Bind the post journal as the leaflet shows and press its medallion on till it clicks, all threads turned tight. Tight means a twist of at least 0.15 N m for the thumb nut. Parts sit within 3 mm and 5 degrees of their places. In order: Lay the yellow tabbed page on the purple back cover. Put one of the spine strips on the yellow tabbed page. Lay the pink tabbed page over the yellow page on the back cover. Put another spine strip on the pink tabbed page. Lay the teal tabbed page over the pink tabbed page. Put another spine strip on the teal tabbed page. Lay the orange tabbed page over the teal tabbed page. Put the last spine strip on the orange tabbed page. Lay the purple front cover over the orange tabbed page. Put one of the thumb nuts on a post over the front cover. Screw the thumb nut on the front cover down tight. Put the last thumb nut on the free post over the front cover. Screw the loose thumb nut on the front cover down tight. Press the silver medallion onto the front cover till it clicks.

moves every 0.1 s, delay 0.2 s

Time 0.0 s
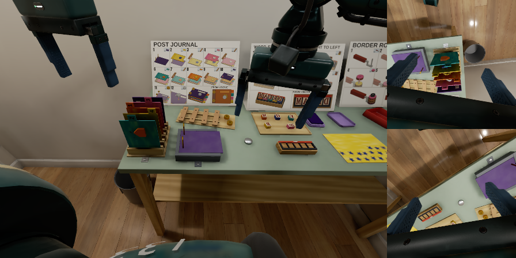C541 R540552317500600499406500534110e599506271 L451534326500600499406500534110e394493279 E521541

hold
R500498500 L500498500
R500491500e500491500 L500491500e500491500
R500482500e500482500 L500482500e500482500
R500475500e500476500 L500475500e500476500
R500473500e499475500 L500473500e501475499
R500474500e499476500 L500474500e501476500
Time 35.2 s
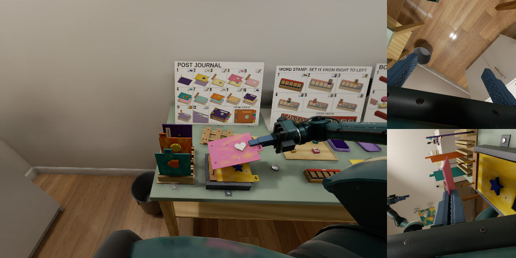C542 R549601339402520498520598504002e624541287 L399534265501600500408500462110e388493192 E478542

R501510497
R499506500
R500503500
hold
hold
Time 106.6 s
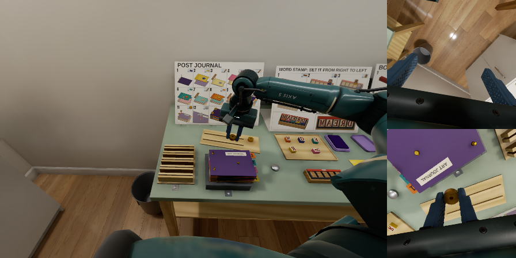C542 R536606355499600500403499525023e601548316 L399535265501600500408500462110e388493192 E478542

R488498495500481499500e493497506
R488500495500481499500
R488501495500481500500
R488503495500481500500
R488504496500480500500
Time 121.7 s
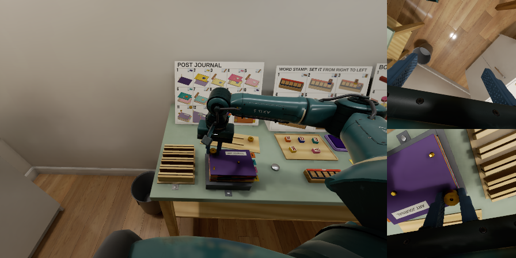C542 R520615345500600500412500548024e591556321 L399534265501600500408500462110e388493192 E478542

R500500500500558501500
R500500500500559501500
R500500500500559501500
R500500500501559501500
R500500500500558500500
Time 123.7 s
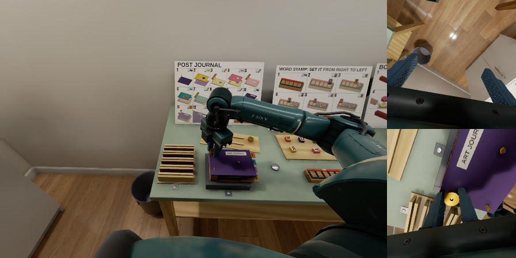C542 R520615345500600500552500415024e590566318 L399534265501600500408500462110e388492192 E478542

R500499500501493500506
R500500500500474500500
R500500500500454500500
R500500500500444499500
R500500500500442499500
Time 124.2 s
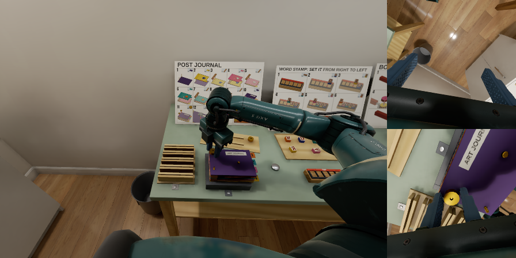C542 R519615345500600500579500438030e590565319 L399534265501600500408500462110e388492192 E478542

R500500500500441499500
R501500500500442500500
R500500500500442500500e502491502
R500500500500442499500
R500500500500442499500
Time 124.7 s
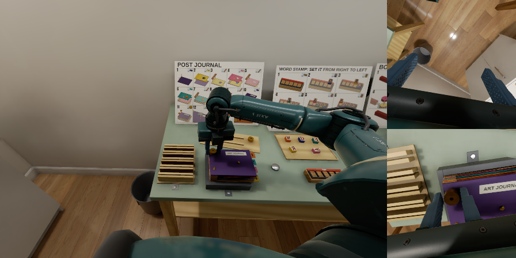C542 R520615345500600500596500527030e591561320 L399534265501600500408500462110e388492192 E478542

R500500500500442500500
R500500500500442500500
R500500500500441499500
R500500500500442499500
R500500500500442500500
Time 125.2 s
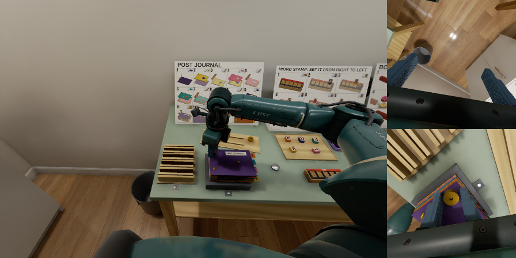C542 R520615345500600500525500597030e591559320 L399534265501600500408500462110e388493192 E478542

R500500500500442500500
R500500500500442499500
R500500500500442499500
R500500500500441499500
R500500501500441500500
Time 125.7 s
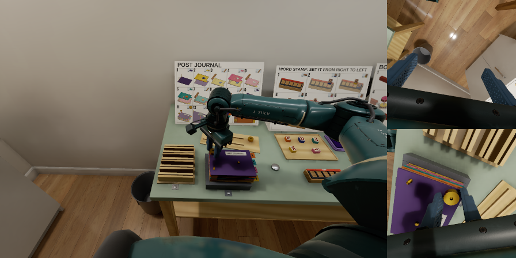C542 R520615345500600500422500562030e591557321 L399534265501600500408500462110e388493192 E478542

R500500500500442500500
R500500500500442499500e500493502
R500500500500446499470
R500500500500466499500
R500500500500493500500
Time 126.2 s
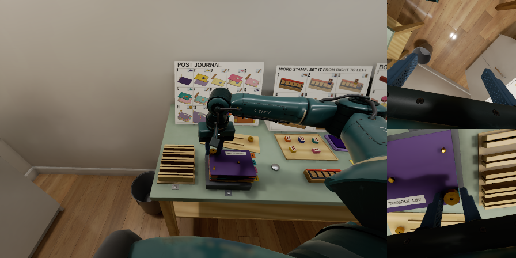C542 R520615345500600500404500474029e591554322 L399534265501600500408500462110e388492192 E478542

R500500500500524500500
R500500500500546500500
R500500500500557501500
R500500500500558501500
R500500500500559501500
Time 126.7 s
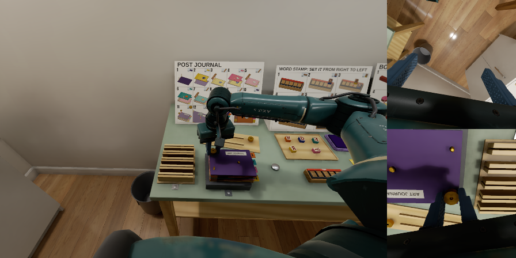C542 R520615345500600500400500508023e591555321 L399534265501600500408500462110e388492192 E478542

R500500500500558501500
R500500500500558501500
R499500500500558501500
R499500500500559501500e501501499
R500500500500559501500
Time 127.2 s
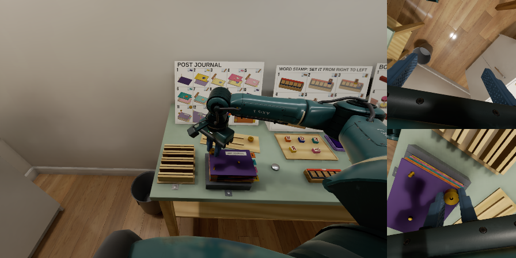C542 R520615345500600500448500585023e591558321 L399534265501600500408500462110e388492192 E478542

R500500500501558501500
R500500500500558500500
R500500500500558501500
R500500500500558501500
R500500500500559500500
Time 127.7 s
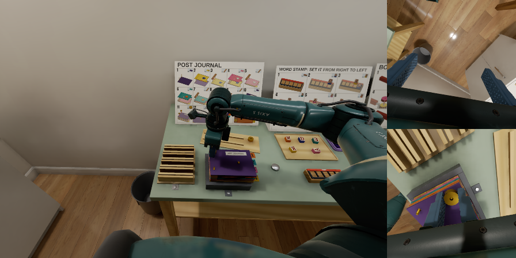C542 R520615345500600500547500588023e591560320 L399534265501600500408500462110e388493192 E478542

R500500500500558500500
R500500500500558501500
R500500500500558501500
R500500500500559501500
R500500500500559501500e500503499
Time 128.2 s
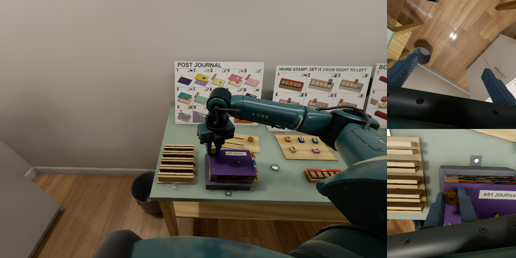C542 R520615345500600500600500503023e590563319 L399534265501600500408500462110e388493192 E478542

R500500500500559501500
R500500500500554501500
R500500500500535501500
hold
hold
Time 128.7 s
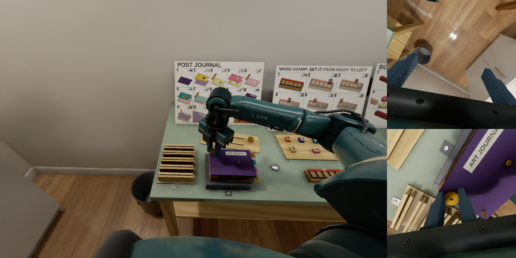C542 R520615345500600500557500418023e590565319 L399534265501600500408500462110e388492192 E478542

hold
R500500500500498500510
R500500500500493500508
R500499500500474500500
R500499500500454500500
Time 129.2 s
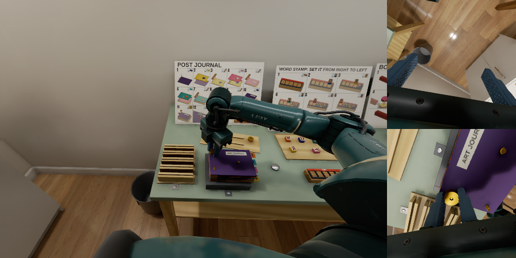C542 R520615345501600500556499417030e590565319 L399534265501600500408500462110e388492192 E478542

R500500500500444500500
R500500500500442500500
R500500500500441500500
R500500500500441500500
R500500500500442500500
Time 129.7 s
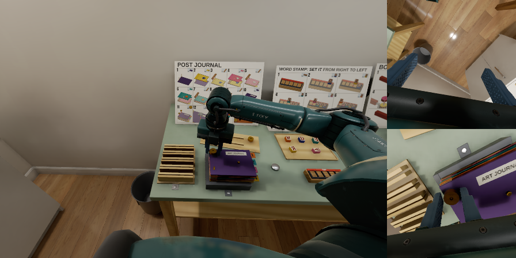C542 R520615345500600500600500496030e590562319 L399534265501600500408500462110e388492192 E478542

R500500500500442500500
R500500500501442499500
R500500500501442499500
R499500500500441500500
R500500500499441500500e501492502
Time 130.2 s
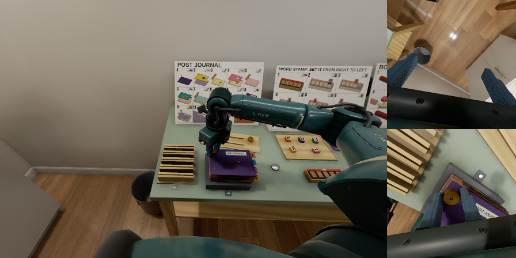C542 R520615345500600501554499584030e591560320 L399534265501600500408500462110e388492192 E478542

R500500500500442499500
R500500500500442499500
R500500500500441500500
R500500500500442500500
R500500500500442499500
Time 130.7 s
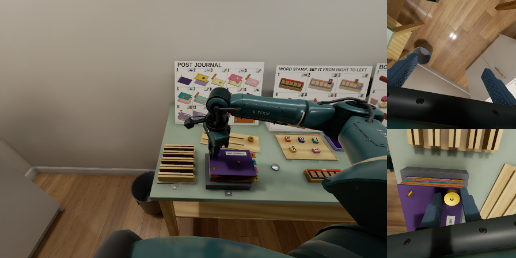C542 R520615345500600500453500588030e591557321 L399534265501600500408500462110e388492192 E478542

R500500500500442499500
R500500500500442500500
R500500500500442500500
R500500500500442499500
R500500500500446499470
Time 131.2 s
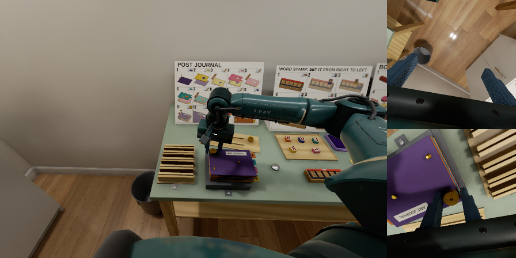C542 R520615345500600500400500504030e591555321 L399534265501600500408500462110e388492192 E478542

R500500500500467500500
R500500500500493500500
R500500500500524500500
R500500500500546500500e500500500
R500500500500556500500
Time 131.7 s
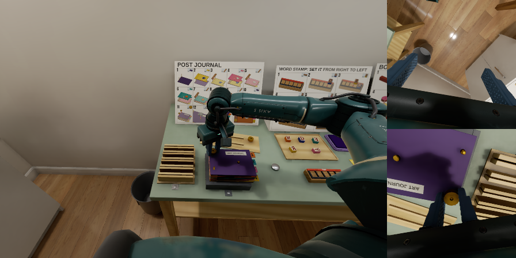C542 R520615345500600500405500469023e591555321 L399534265501600500408500462110e388492192 E478542

R500500500500558501500
R500500500500558501500
R500500500500558501500
R500500500500558501500
R500500500500559501500
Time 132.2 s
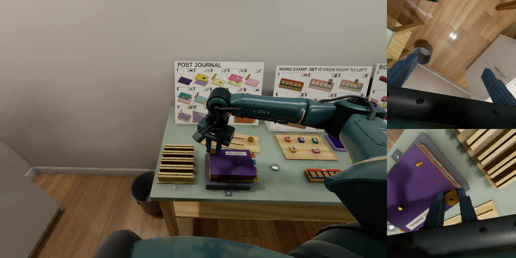C542 R520615345500600500424500565023e591556321 L399534265501600500408500462110e388492192 E478542

R500500500500558501500
R500499500500557500500
R500499500500558500500e500501500
R500499500500559500500
R500499500501559501500
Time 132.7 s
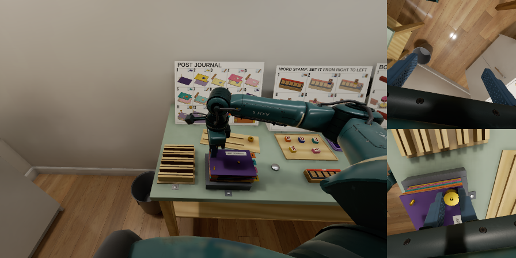C542 R520615345500600500528500596023e591559320 L399534265501600500408500462110e388492192 E478542

R500500500500558501500
R500500500500558501500
R500500500500558500500
R500499500500558500500
R500499500500558501500
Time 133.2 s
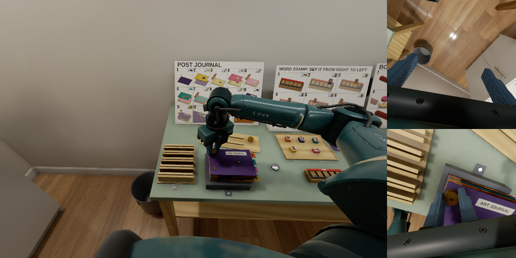C542 R520615345500600500594500533023e591561320 L399534265501600500408500462110e388492192 E478542

R500499499500558501500
R500500499500559501500
R500500500500559501500
R500500500500554500500e499503499
R500500500500535500500
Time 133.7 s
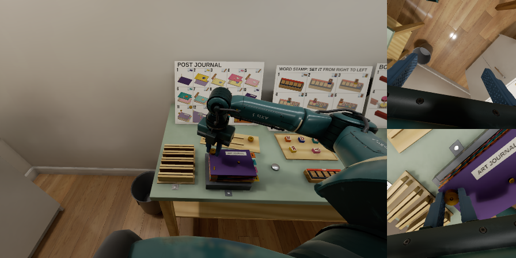C542 R520615345500600500576500435023e590565319 L399534265501600500408500462110e388492192 E478542

R500499500500514500500
hold
hold
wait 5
R500499500500498500510
R500499500500493500507
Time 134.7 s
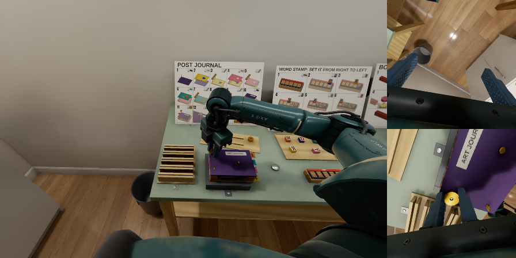C542 R520615345500600500552500415023e590565319 L399534265501600500408500462110e388493192 E478542

R500499500500474500500
R500500500500454500500
R500500500500444499500
R500500500500443499500
R500500500500442500500
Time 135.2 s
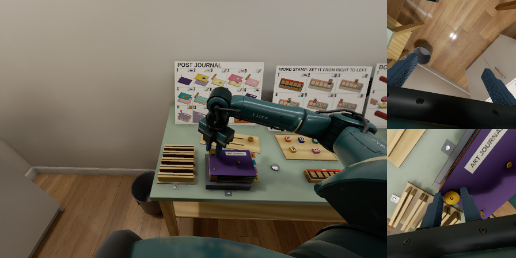C542 R520615345500600500590500456030e590563319 L399534265501600500408500462110e388493192 E478542

R500500500500441500500
R500500500500441500500
R500500500500442499500
R500501500500442499500
R499500500500442500500
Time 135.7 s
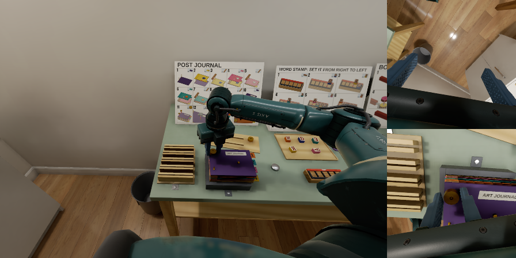C542 R520615345500600500588500547030e591561320 L399534265501600500408500462110e388493192 E478542

R500500500500442500500
R500500500500442500500
R500500500500442499500
R500500500500441499500
R500500500500442500500e501492502
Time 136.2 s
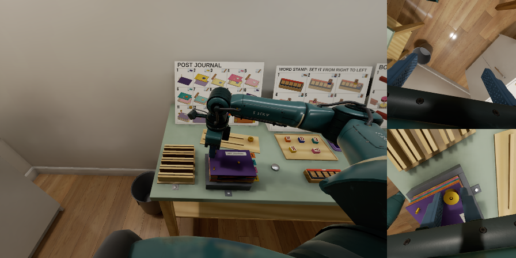C542 R520615345500600500504500600030e591559320 L399534265501600500408500462110e388493192 E478542

R500500500500442500500
R500499500500442500500
R500500500500442499500
R500500500500442499500
R500500500500442499500
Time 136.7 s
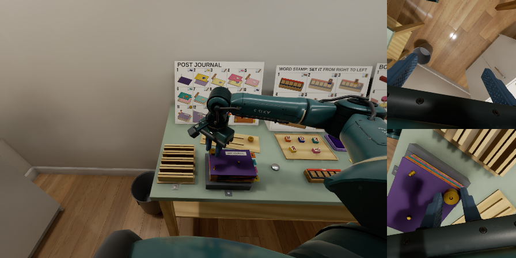C542 R519614345500600500416500554030e591555321 L399534265501600500408500462110e388492192 E478542

R500500500500442500500
R500500500500445500470
R500500500500466500500
R500500500500493500500
R500500500500524500500
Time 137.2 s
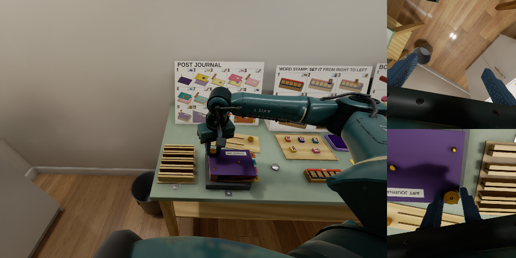C542 R520614345500600500410500456024e591554321 L399534265501600500408500462110e388492192 E478542

R500500500500546500500
R500500500500556500500
R500500500500559501500e501501499
R500500500500559501500
R500500500500559501500
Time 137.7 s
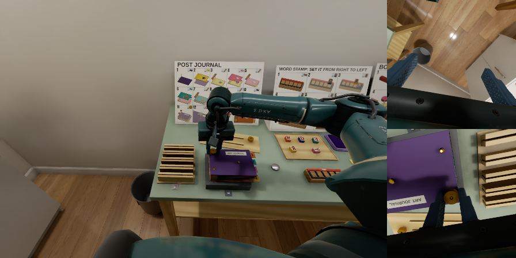C542 R520615345500600500404500528024e591555321 L399534265501600500408500462110e388492192 E478542

R500500500500558501500
R500500500500558501500
R499500500500558501500
R499500500500558501500
R500500500501558501500
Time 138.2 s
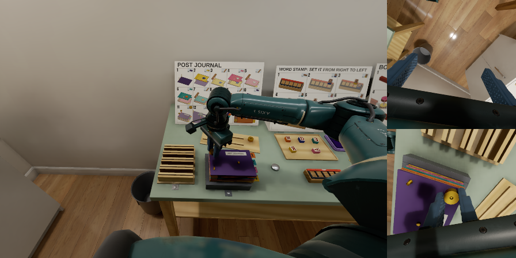C542 R520615345500600500467500594024e591558321 L399534265501600500408500462110e388493192 E478542

R500500500501558501500
R500500500500559501500
R500500500500556500500e499502500
R500500500500544500500
R500500501500530500500
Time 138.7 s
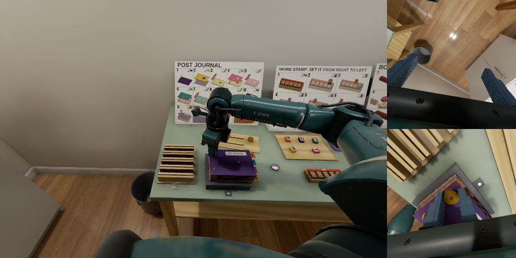C542 R520615345500600500564500577024e591560320 L399534265501600500408500462110e388493192 E478542

R500500500500498500500
R500500500500488500500
hold
hold
hold
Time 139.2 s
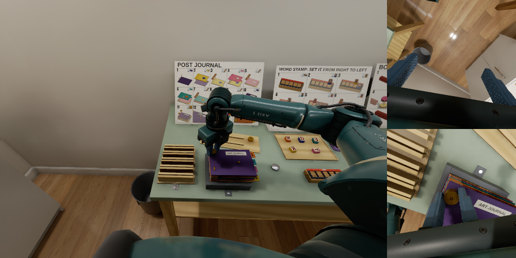C542 R520615345500600500579500561024e591560320 L399534265501600500408500462110e388493192 E478542

R500500500500509500500
R500500500500517500500
R500500499500514500500
hold
R500500500500502500500
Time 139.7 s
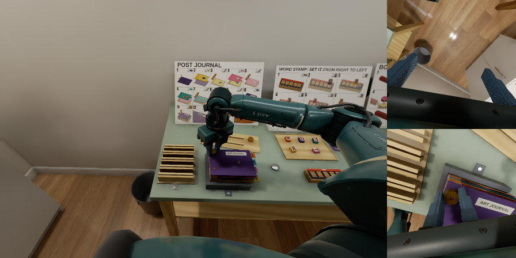C542 R520615345500600500588500548024e591561320 L399534265501600500408500462110e388493192 E478542

hold
R500500500500502500500
R500500500500505500500
R500500500500509500500
R500500500500507500500
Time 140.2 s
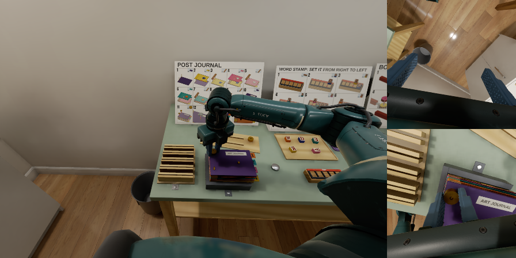C542 R520615345500600500589500545024e591561320 L399534265501600500408500462110e388493192 E478542

hold
R500500500500501500500
hold
R500500500500501500500
R500500500500505500500
R500500500500509500500
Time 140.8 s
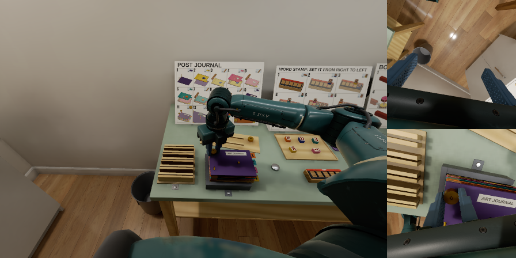C542 R520615345500600500592500539024e591561320 L399534265501600500408500462110e388493192 E478542

R500500500500508500500
hold
hold
hold
hold
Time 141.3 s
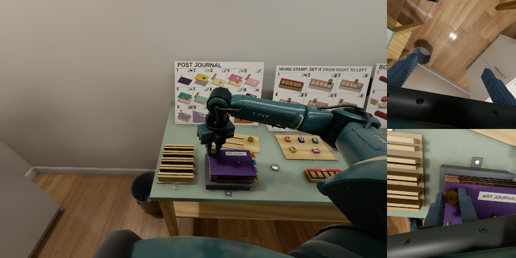C542 R520615345500600500595500530024e591561320 L399534265501600500408500462110e388493192 E478542

hold
R500501500
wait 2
R500501500500498500510
R500501500500493500507
R500501500500480500500
R500500500500467500500
R500499500500460500500
R500499500500459500500
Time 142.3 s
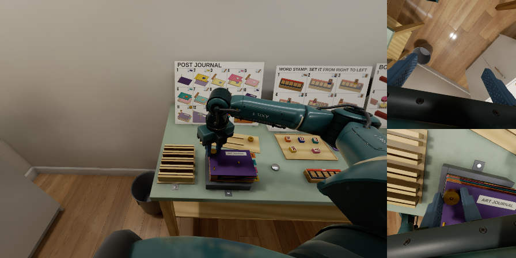C542 R520615345500600500584500555031e591561320 L399534265501600500408500462110e388493192 E478542

R500500500500458499500
R500500500500458499500
R500500500500459500500
R500500500500458500500
R500500500500459500500
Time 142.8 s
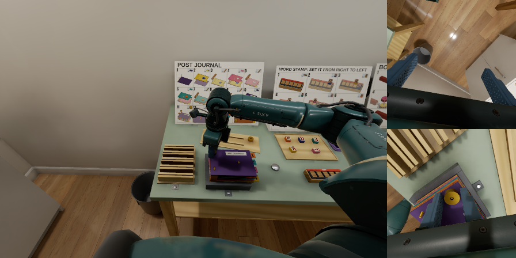C542 R520615345500600500524500597031e591559320 L399534265501600500408500462110e388493192 E478542

R500500500500458500500
R500500500500458500500
R500500500500458499500
R500500500500459499500
R500500500500458500500
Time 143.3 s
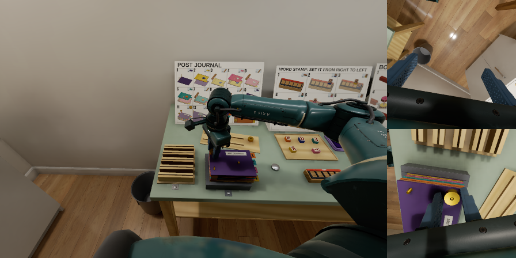C542 R520615345500600500452500588031e591558321 L399534265501600500408500462110e388493192 E478542

R500500500500458500500e502493501
R500500500500458499500
R500499500500459499500
R500500500500459500500
R500500500500458500500
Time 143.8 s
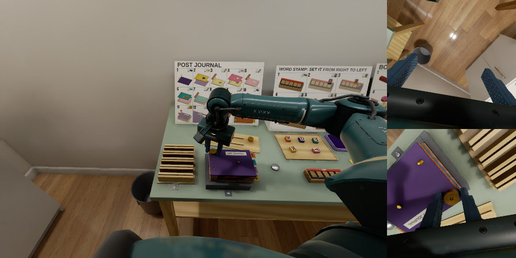C542 R520615345500600500405500531031e591555321 L399534265501600500408500462110e388493192 E478542

R500500500500458499500
R499500500500458499500
R500500500500462500469
R500500500500477500500
R500500500500498500500
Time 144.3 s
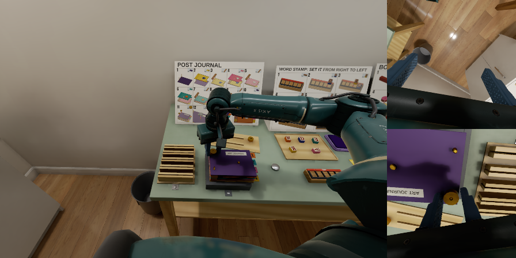C542 R520615345500600500409500459030e591554321 L399534265501600500408500462110e388492192 E478542

R500500500500524500500
R500500500500546500500
R500500500500557501500
R500500500500558501500
R500500500500559501500
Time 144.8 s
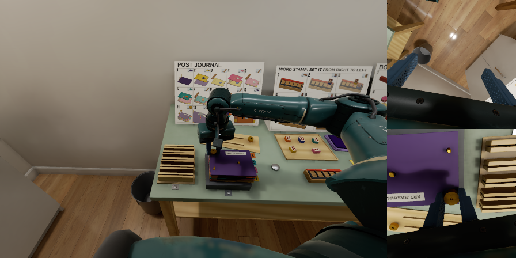C542 R520615345500600500401500515023e591555321 L399534265501600500408500462110e388492192 E478542

R500500500500493500500
hold
hold
hold
hold
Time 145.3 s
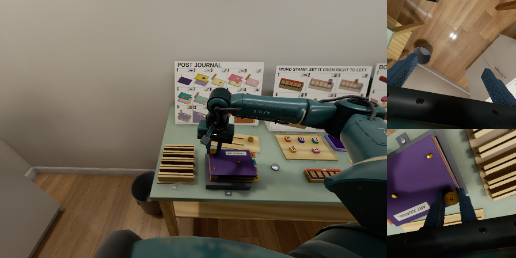C542 R520615345500600500402500520023e591556321 L399534265501600500408500462110e388492192 E478542

R500500501500509500500
R500500501500517500500
R500500500500515500500
hold
hold
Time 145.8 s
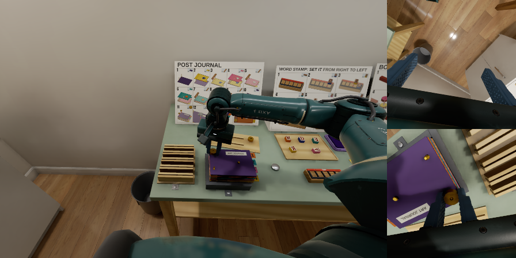C542 R520615345500600500406500535023e591556321 L399534265501600500408500462110e388492192 E478542

hold
R500500499500501500510
hold
R500500500
hold
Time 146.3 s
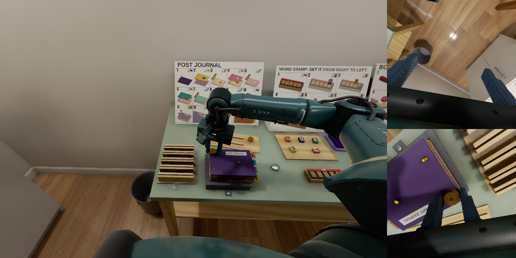C542 R520615345500600500406500535033e591556321 L399534265501600500408500462110e388493192 E478542

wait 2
R500489500
R502479500500502500508
R509477505500507500500
R517483511500513500500
R523489516500517500500
